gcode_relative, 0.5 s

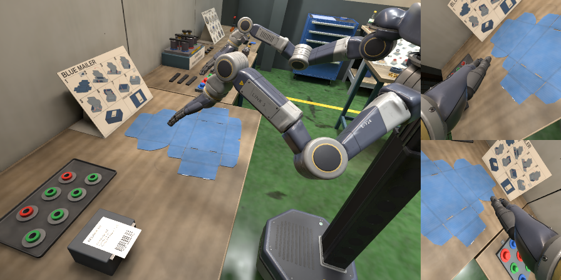R 663 -229 1055, -16 -4 -99, 89 44 -16, 30, tips 56 104 74, 27 144 97, 5 153 102, -18 145 97, -40 124 85. L 602 256 1060, -17 2 -98, -98 12 18, 30, tips 55 -104 75, 27 -144 97, 4 -154 102, -17 -145 97, -40 -123 85. Base. Camera 424 839 1481, 20 -77 -61, -95 -30 8

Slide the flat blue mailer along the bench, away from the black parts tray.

T1 G91 G1 X11.6 Y-11.1 Z3.1 A-2.0 B0.4 C-2.4 S29.8
T2 G91 G1 X0.0 Y0.0 Z0.0 A0.0 B0.0 C0.0 S30.2
